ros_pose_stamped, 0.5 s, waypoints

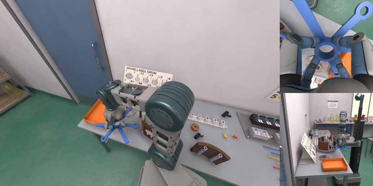R 280 408 166, 0 0 -100, 40 92 0, 48, tips 0 -34 156, 34 0 156, 0 33 156, -33 0 157. Base. Camera 18 186 740, 68 20 -71, 28 -96 0
pose: {position: {x: 0.2795, y: 0.4078, z: 0.1662}, orientation: {x: 0.202, y: 0.979, z: -0.002, w: 0.000}}
gripper: {position: 0.0477}
thumb: {thumb_x: 0.0000, thumb_y: -0.0336, thumb_z: 0.1562}
index: {index_x: 0.0335, index_y: 0.0000, index_z: 0.1561}
middle: {middle_x: 0.0000, middle_y: 0.0331, middle_z: 0.1565}
ring: {ring_x: -0.0334, ring_y: 0.0000, ring_z: 0.1565}
base: {forward: 0.0000, left: 0.0000, turn_left: 0.000}

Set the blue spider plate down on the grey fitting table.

pose: {position: {x: 0.2794, y: 0.4076, z: 0.0674}, orientation: {x: 0.200, y: 0.980, z: -0.001, w: 0.000}}
gripper: {position: 0.0331}
thumb: {thumb_x: 0.0000, thumb_y: -0.0146, thumb_z: 0.1482}
index: {index_x: 0.0055, index_y: 0.0000, index_z: 0.1431}
middle: {middle_x: 0.0000, middle_y: 0.0038, middle_z: 0.1415}
ring: {ring_x: -0.0032, ring_y: 0.0000, ring_z: 0.1416}
